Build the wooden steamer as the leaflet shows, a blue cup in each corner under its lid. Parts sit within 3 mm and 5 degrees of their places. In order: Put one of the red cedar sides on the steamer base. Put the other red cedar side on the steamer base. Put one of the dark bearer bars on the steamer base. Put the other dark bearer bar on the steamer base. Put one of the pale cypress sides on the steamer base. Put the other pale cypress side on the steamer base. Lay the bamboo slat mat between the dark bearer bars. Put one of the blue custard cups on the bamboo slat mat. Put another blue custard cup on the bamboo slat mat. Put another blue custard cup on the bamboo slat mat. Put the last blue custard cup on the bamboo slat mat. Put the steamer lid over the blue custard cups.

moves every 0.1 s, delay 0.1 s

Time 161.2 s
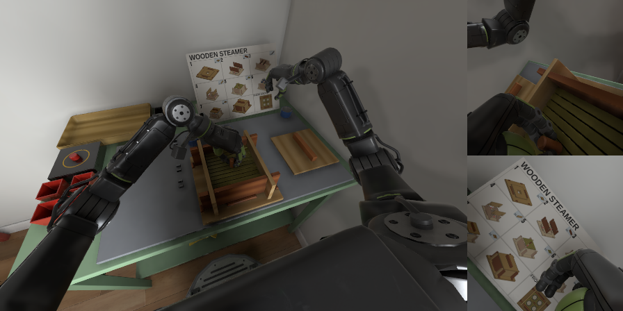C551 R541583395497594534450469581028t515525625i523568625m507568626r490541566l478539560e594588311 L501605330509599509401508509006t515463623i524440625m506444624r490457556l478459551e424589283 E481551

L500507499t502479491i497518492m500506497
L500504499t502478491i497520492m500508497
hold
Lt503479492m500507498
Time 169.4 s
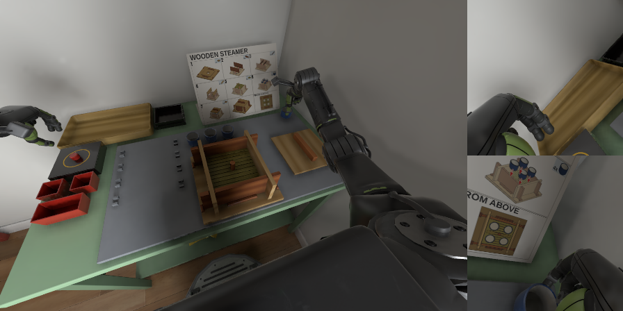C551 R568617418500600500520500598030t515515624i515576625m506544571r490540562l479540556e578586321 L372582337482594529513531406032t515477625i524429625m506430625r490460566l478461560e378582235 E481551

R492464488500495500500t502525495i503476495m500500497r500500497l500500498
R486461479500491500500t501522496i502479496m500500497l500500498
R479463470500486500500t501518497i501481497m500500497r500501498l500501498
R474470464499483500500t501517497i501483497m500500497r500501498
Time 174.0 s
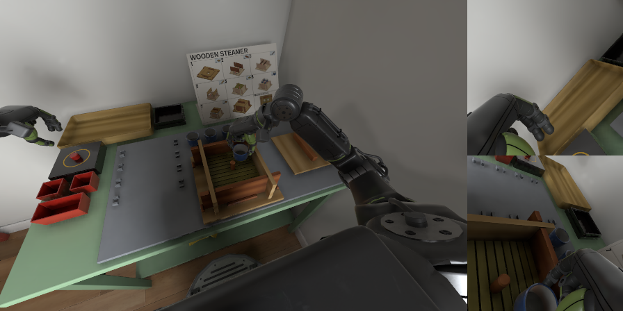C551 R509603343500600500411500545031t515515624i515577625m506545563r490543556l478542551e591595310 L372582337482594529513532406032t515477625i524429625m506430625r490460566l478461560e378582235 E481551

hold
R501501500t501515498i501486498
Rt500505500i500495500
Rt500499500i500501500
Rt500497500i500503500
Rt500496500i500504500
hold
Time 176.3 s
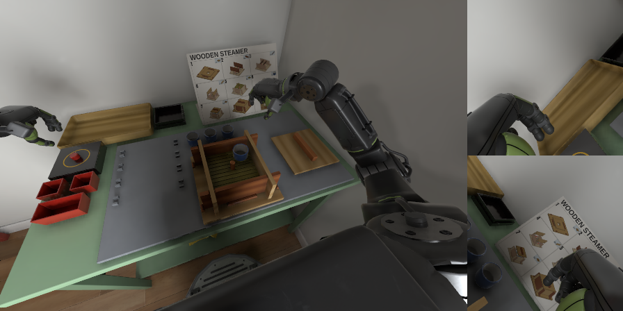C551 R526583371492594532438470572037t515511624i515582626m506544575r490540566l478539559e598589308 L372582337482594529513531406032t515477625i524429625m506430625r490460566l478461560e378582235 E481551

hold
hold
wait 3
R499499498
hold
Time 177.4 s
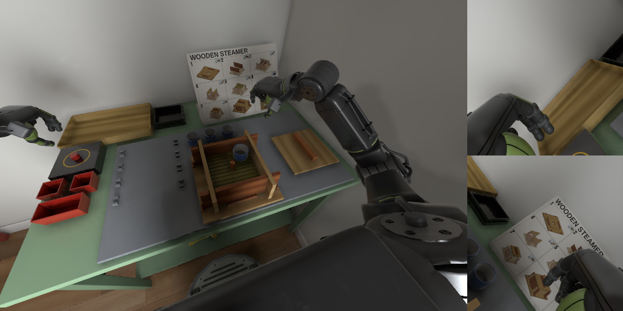C551 R526582372492594534439469573037t515511624i515582626m506544575r490540566l478539559e598589308 L372582337482594529513532406032t515477625i524429625m506430625r490460566l478461560e378582235 E481551

B488524499
B481537499
B476546499
B473552498
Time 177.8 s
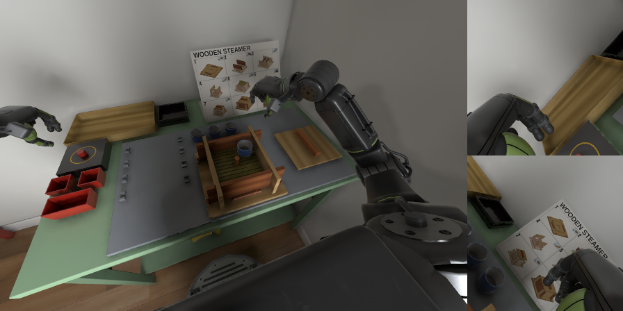C551 R526583371492594533439469573037t515511624i515582626m506544575r490540566l478539559e597589306 L371581336481594529513531406032t515477625i524429625m506430625r490460566l478461560e377582233 E481551

B472554497
B472553497
B475548498
B479541499
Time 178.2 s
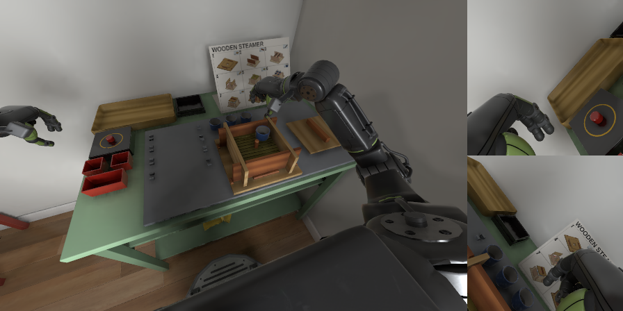C551 R526582372492594534439469573037t515511624i515582626m506544575r490540566l478539559e599589309 L372582337482594529513532406032t515477625i524429625m506430625r490460566l478461560e379582236 E481551

B484531499
B490519499
hold
hold
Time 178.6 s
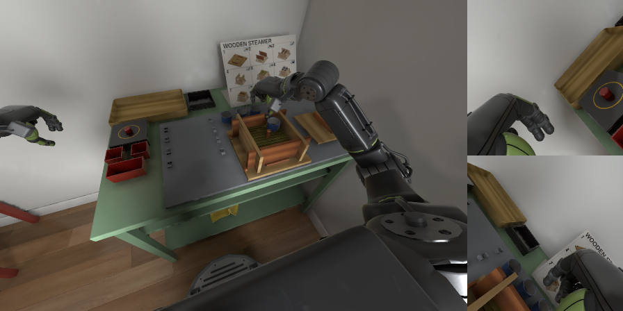C550 R527582372492594534439469573037t515511624i515582626m506544575r490540566l478539559e600589309 L372582338482594529513532406032t515477625i524429625m506430625r490460566l478461560e380583237 E481551

hold
hold
hold
hold
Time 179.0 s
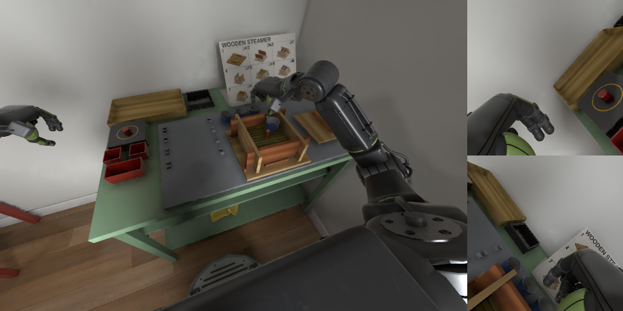C551 R526583372492594533439469573037t515511624i515582626m506544575r490540566l478539559e598589307 L372582337482594529513531406032t515477625i524429625m506430625r490460566l478461560e378582235 E481551

hold
R501500500
hold
hold
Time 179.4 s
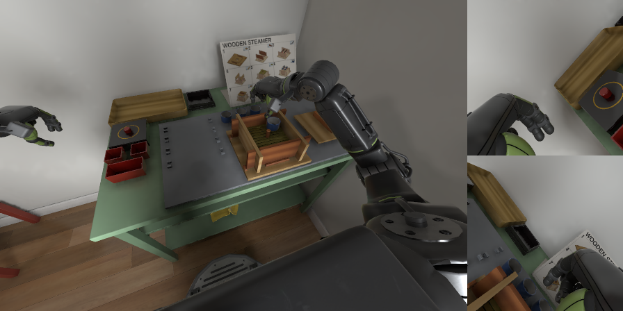C551 R526582372492594534439469573037t515511624i515582626m506544575r490540566l478539559e599589308 L372582337482594529513532406032t515477625i524429625m506430625r490460566l478461560e378582235 E481551

R495496505499500500500t500496500i500506500
R489494512498501500500
R481498523498502500500t500496500i500504500
R474504532497502500500
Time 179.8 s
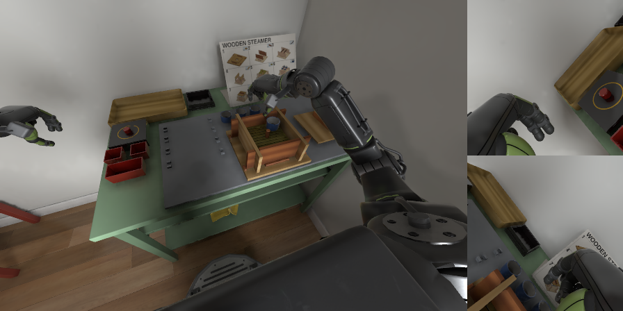C551 R524581374492594532439470574042t515508624i515586626m506544575r490540566l478539559e595589311 L372582337482594529513532406032t515477625i524429625m506430625r490460566l478461560e378582235 E481551

R469510536497502501500
R469515538497502501500
R470519538495502500500
R471522537493503499500
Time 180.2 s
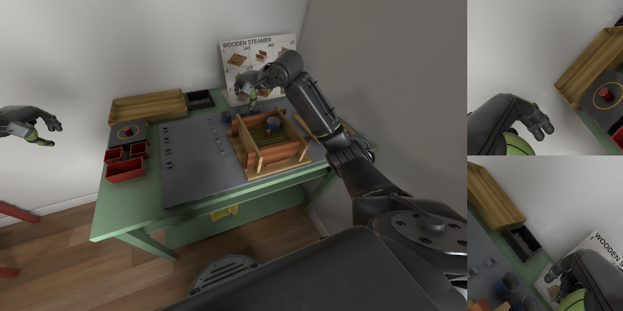C551 R512586389492596527442474577044t515506624i515587626m506544575r490540566l478539559e580588320 L372582337482594529513531406032t515477625i524429625m506430625r490460566l478461560e379582235 E481551

R472527536490503498500
R474532534487502497500
R479535527487501496500
R485536519489501497500
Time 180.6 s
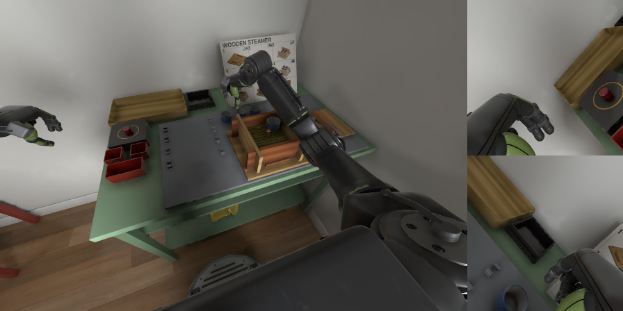C551 R500598404496599512443488582044t515506624i515587626m506544575r490540566l478539559e561583327 L372582337482594529513532406032t515477625i524429625m506430625r490460566l478461560e379582235 E481551

R492529511493501498500
R498520504
R501510500
hold
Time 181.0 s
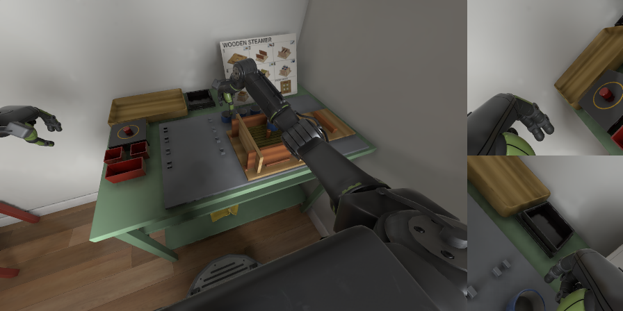C551 R495610409500600500444500583044t515506624i515587626m506544575r490540566l478539559e550579328 L372582337482594529513532406032t515477625i524429625m506430625r490460566l478461560e379582235 E481551

hold
hold
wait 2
R502498500
R503498500
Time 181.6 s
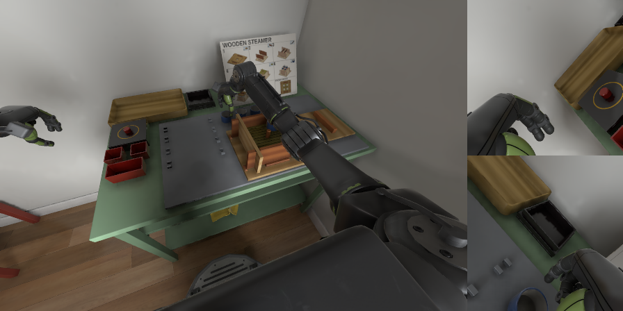C551 R495612409500600500444500583044t515506624i515587626m506544575r490540566l478539559e550580328 L372582337482594529513531406032t515477625i524429625m506430625r490460566l478461560e379582235 E481551

hold
hold
hold
R500506498t500503500i500498500l501500500
R500512497t500509500i500493500m500500498r500500498l501500499
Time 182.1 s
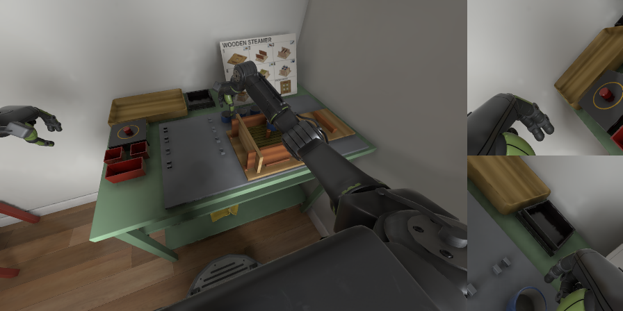C551 R495611409500600500444500583044t515506624i515587626m506544575r490540566l478539559e550580328 L372582337482594529513532406032t515477625i524429625m506430625r490460566l478461560e379582235 E481551

R500515498t500505500i500496500m500500499r500501500l501500500
R501512499t501514499i501487499m500500497r500501498l500500499
R501506499t500496500i500503500m500500501r500500501l500500501
hold
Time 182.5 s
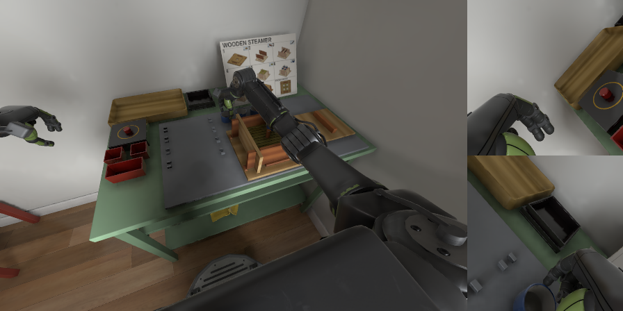C551 R495617409500600500444500583033t515514624i515580626m506544573r490541565l479539559e550583327 L372582337482594529513532406032t515477625i524429625m506430625r490460566l478461560e379582235 E481551

Rt500502500i500496500
Rt501517498i501481498m500500498r500500498l500500499
R501499499t502529495i503471494m500500497r500500497l500500497
Rt500504500i500496500m500499500r500500501l500499500
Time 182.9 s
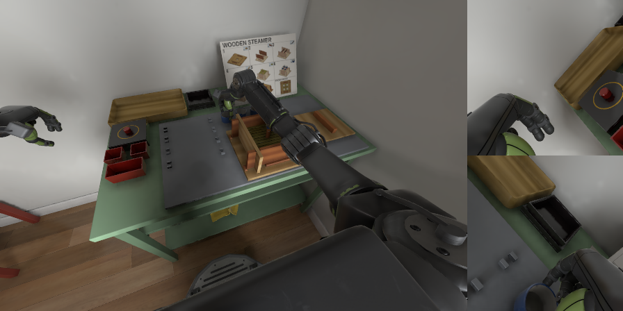C551 R495618409500600500444500583031t515515624i515578626m506544574r490540565l479539559e550583327 L372582337482594529513532406032t515477625i524429625m506430625r490460566l478461560e379582235 E481551

Rt501514498i501486498m500499500r499500500l501500500
Rt502525495i502476495m500500497r500501498l500501498
R501498499t502529493i503472492m500500497r500500497l501500497
R501490499i503473493m500500497r500500497l501500498
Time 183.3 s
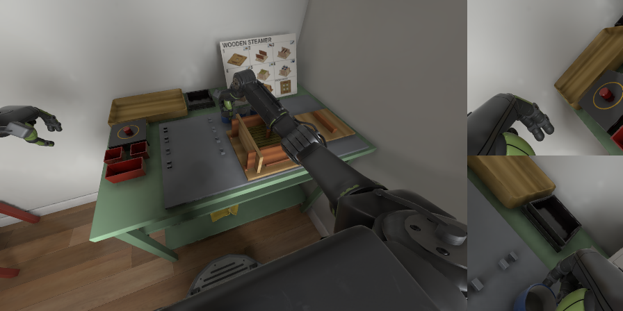C551 R495618409500600500444500583030t515516624i515577626m506543572r490540564l479539558e550583327 L372582337482594529513532406032t515477625i524429625m506430625r490460566l478461560e379582235 E481551

R502480499t502524495i503476494m500500497r500500497l501501498
R503466498t501522496i502479496l500500498
R504456495500498500500t501519496i502481496m500500497r500500497l500500498
R508451490499496500500t501517497i501484497m500500497r500501497l500500498
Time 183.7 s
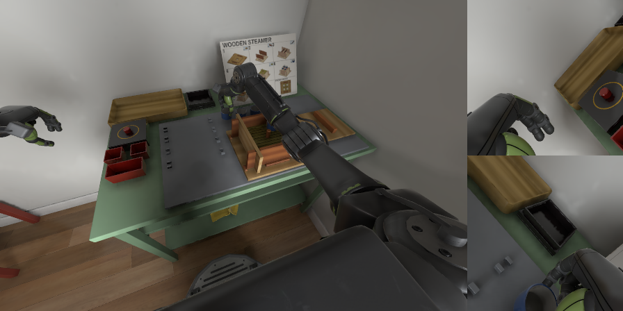C551 R495610409500600500444500583029t515516624i515577626m506544567r490541560l479540554e551580328 L372582337482594529513531406032t515477625i524429625m506430625r490460566l478461560e379582235 E481551

R512450485499494500500t501514498i502486498l500501498
R518453478500491500500t500513498i501487498m500501498r500501498
R524460472500489500500t501514498m500501498r499501498l500501499
R530470466500486500500t501516497i501484497l500501499
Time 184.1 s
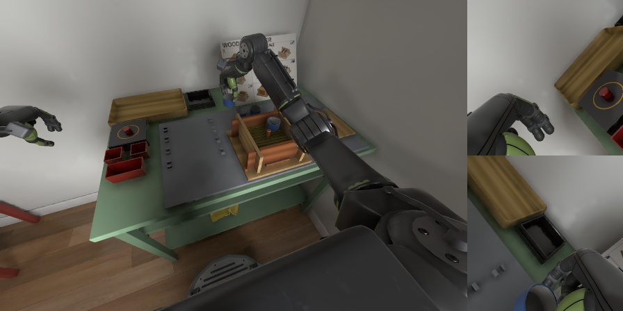C551 R500590403500600500437500578030t515515624i515577626m506544564r490541557l479541552e556574330 L372582337482594529513532406032t515477625i524429625m506430625r490460566l478461560e379582235 E481551

R532480461499484500500t501517497r500501499e536505494
R534492458499483500500i502483497r500501499
R535500458499483500500
R532510462499484500500
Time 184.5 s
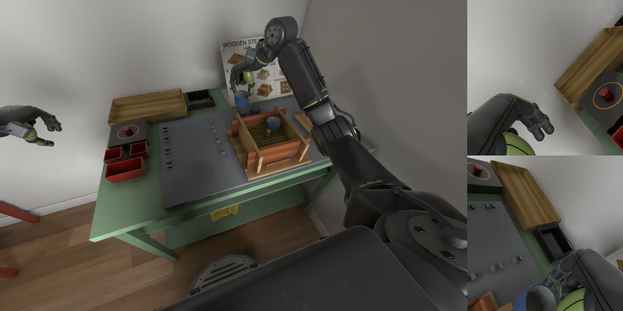C551 R513580387500600501422499562030t515515624i515577625m506545563r490542556l478542551e571577327 L372582337482594529513532406032t515477625i524429625m506430625r490460566l478461560e378582235 E481551

R527517467499486500500
R518519477499490500500
R509516488499495500500
R503509496
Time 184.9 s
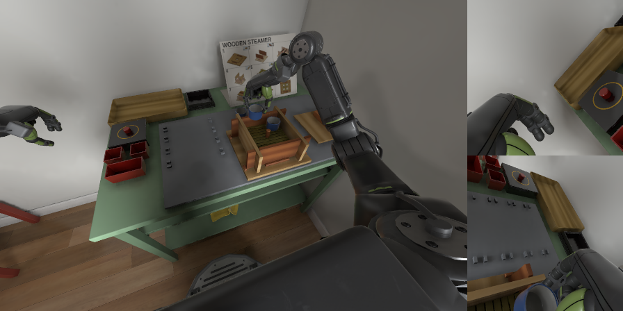C551 R523586374500600501411499545030t515515624i515577626m506545563r490543556l478542551e584584320 L372581337482594529513532406032t515477625i524429625m506430625r490460566l478461560e378582235 E481551

R501503498499499500500
hold
hold
R499501501
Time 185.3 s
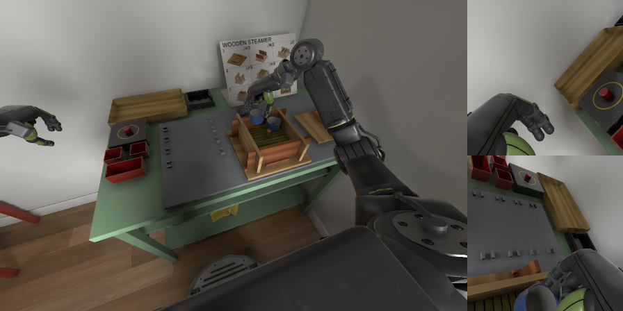C551 R524589373500600500410500544030t515515624i515577626m506545563r490543556l478542551e585585319 L372582337482594529513531406032t515477625i524429625m506430625r490460566l478461560e378582235 E481551

R498505502
R498510501
R500514499
R501518499
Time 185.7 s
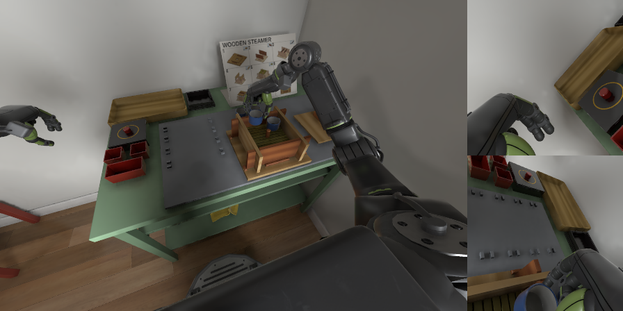C551 R524591374500600500410500544030t515515624i515577626m506545563r490543556l478542551e585586319 L372582337482594529513532406032t515477625i524429625m506430625r490460566l478461560e378582235 E481551

R501520499
R500520499
R500515499
R500511499
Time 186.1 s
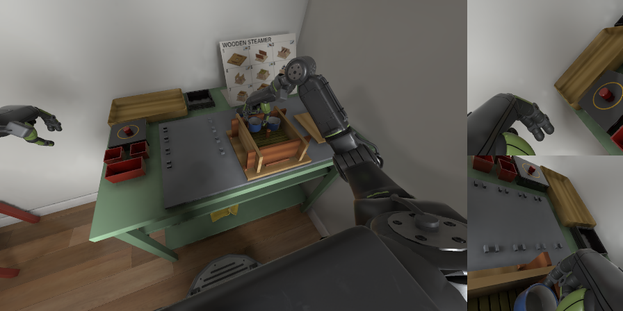C551 R524600374500600500410500544030t515515624i515577626m506545563r490543556l478542551e586590316 L372581337482594529513532406032t515477625i524429625m506430625r490460566l478461560e378582235 E481551

R501507499
R501503499
hold
hold
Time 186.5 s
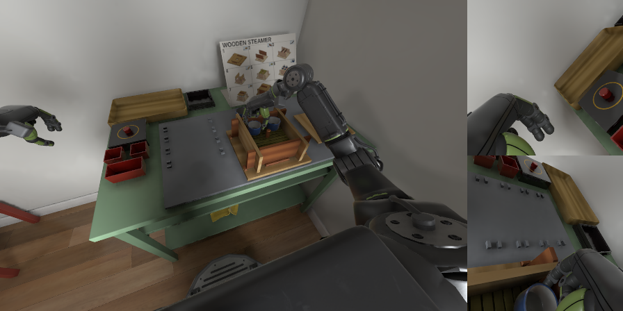C551 R524603374500600500410500544030t515515624i515577626m506545563r490543556l478542551e587592314 L372581337482594529513532406032t515477625i524429625m506430625r490460566l478461560e378582235 E481551

Rt500513498i501487498
Rt500504500i500496500
Rt500499500i500501500
Rt500497500i500503500
Rt500496500i500505500
hold
Rm500499503r500499502l500499501
Rt501500500m500500506r500498506l501497503
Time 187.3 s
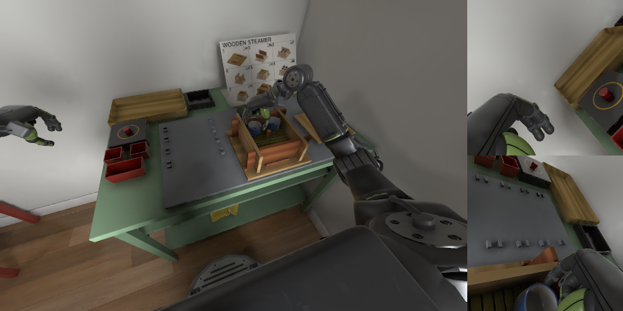C551 R524603374500600500410500544037t515511624i515582626m506545563r490543556l478542551e587592314 L372582337482594529513531406032t515477625i524429625m506430625r490460566l478461560e378582235 E481551

R500497499t500501500m500498507r500499504l501498505
R501489499m500500506r500499503l500499503
R500480501501501501500t500495500i501505500m500500505r500499505l500500502
R498472511505505502500t500495500l500500502
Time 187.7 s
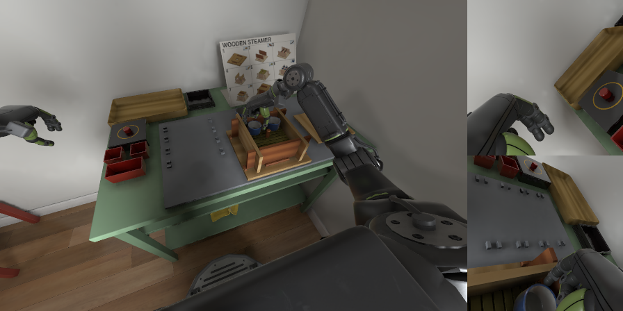C551 R524602374500600500410500544036t515511624i515583626m506543570r490541561l479539555e586591315 L372581337482594529513532406032t515477625i524429625m506430625r490460566l478461560e378582235 E481551

R494471522508509502500i500504500m500500502r500500504
R492479532509512503500m500500501l501500502
R490490539509515504500m500500501
R488500545506517504500l500500502
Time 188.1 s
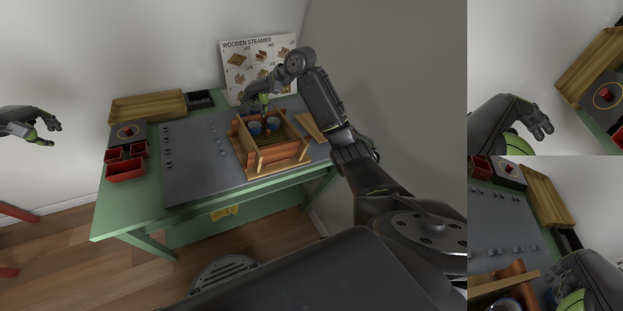C551 R521592383497600509416493553044t515507624i515587626m506543574r490540565l478539557e583587319 L372581337482594529513532406032t515477625i524429625m506430625r490460566l478461560e378582235 E481551

R488507548501518503500l500500502
R488515548496517501500
R489522545492516499500
R490531537491513498500
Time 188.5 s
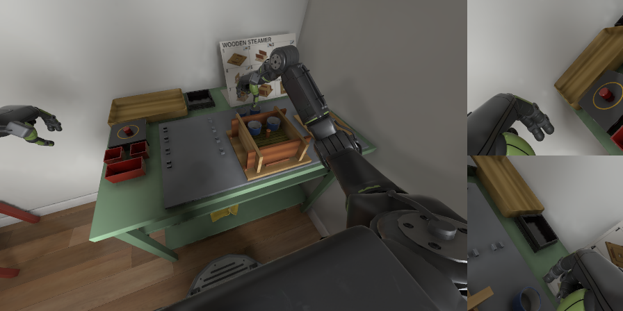C551 R515596405497599510434491575044t515506624i515588626m506543574r490540566l479539560e566582327 L372582337482594529513531406032t515477625i524429625m506430625r490460566l478461560e378582235 E481551

R493535528493510498500
R497531516496507499500
R500522506
R501512501500501500500
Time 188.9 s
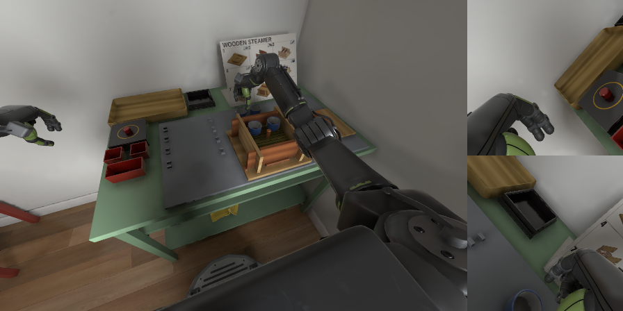C551 R513608415500600500444500583044t515506624i515588626m506543574r490540566l479539560e558578329 L372582337482594529513531406032t515477625i524429625m506430625r490460566l478461560e379582235 E481551

R501504499
hold
hold
R501506499i500501500
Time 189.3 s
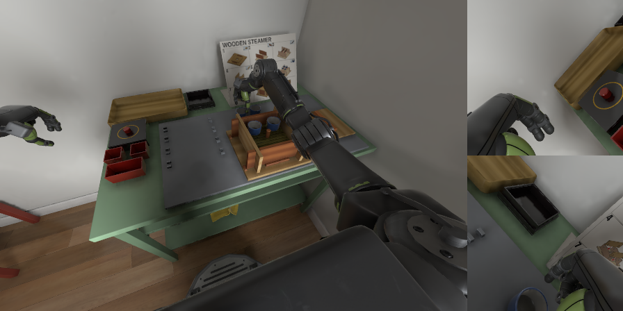C551 R513611415500600500444500583044t515506624i515588626m506543574r490540566l479539560e557579328 L372582337482594529513532406032t515477625i524429625m506430625r490460566l478461560e378582235 E481551

R502512498t500506500i500496500m500500499l500500499
R502514498t500502500i500498500m500500501l501500500
R501511499t501509500i501492500m500500499r500500499l500500499
R500506499t500499500i500501500m500500501r500500501l500500501
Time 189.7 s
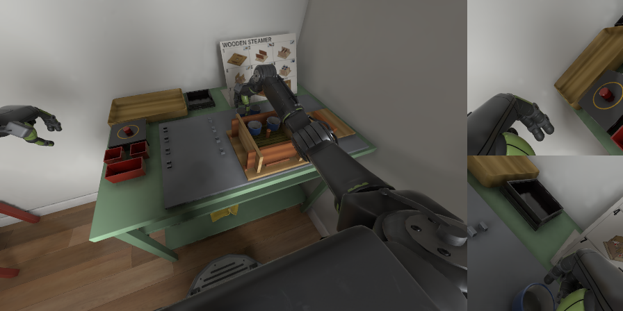C551 R513616415500600500444500583040t515509624i515585626m506543574r490540566l479539559e557581328 L372582337482594529513531406032t515477625i524429625m506430625r490460566l478461560e378582235 E481551

Ri500501500
Rr500500501
Rt500504500i500495500
Rt500505500i500490500
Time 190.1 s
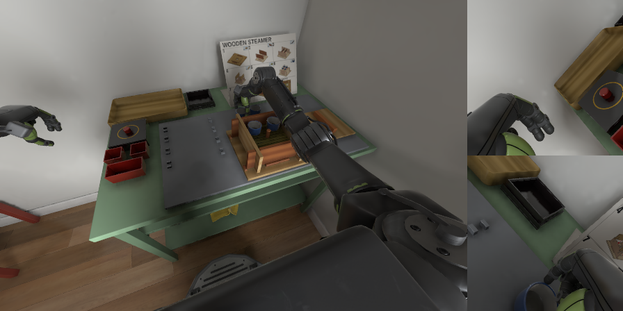C551 R513617415500600500444500583040t515509624i515585626m506543575r490540566l478539560e557582327 L372582337482594529513532406032t515477625i524429625m506430625r490460566l478461560e379582235 E481551

R501499499t500505500
Rt500504500
Ri500495499m500500499l500500499
Rt501515498i502484497m500500497r500500497l501500498
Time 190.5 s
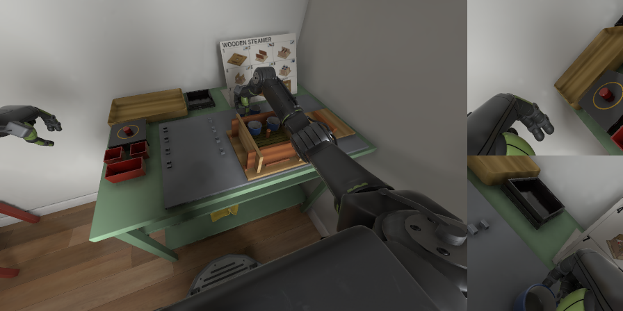C551 R513617415500600500444500583032t515513625i515577626m506543575r490540566l478539560e557582327 L372582337482594529513532406032t515477625i524429625m506430625r490460566l478461560e379582235 E481551

Rt502526495i503474493l501500497
Rt502529493i503472492m500500497r500500497
R501497499t502529493i503471492m500500497r500500497l501500497
R501490498t502527494i503473493m500500497r500500497
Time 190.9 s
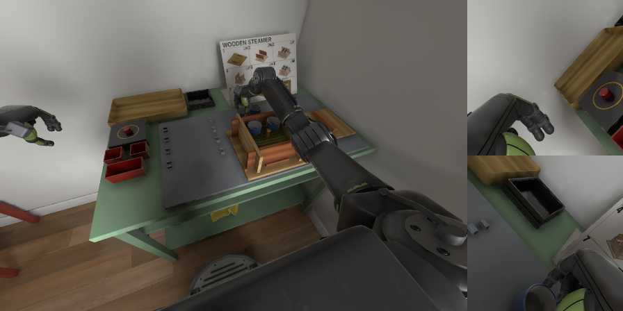C551 R513618415500600500444500583030t515515624i514576625m506544571r490540563l479539557e557582327 L372582337482594529513531406032t515477625i524429625m506430625r490460566l478461560e379582235 E481551

R501480498t502524495i504475494m500500497r500500497l501500498
R502468496t501521496i503479495m500500497r500500497l500500498
R503457493500498500500t501517498i503483497m500500497l500500498
R505453485500496500500t500515498i501485497m500500497r500501497l500500498
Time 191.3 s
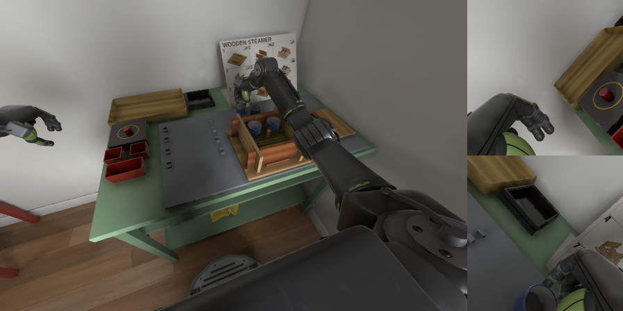C551 R513608414500600500444500583030t515515624i515576625m506544567r490540560l479539554e558579328 L372582337482594529513531406032t515477625i524429625m506430625r490460566l478461560e379582235 E481551

R508454476500494500500t500513498i501486498m500500497l500501498
R511461466500492500500i501487498
R513469459499490500500t501514498i502486498m500501498r499501499
R515478454499489500500t501516498i502484497l500501499
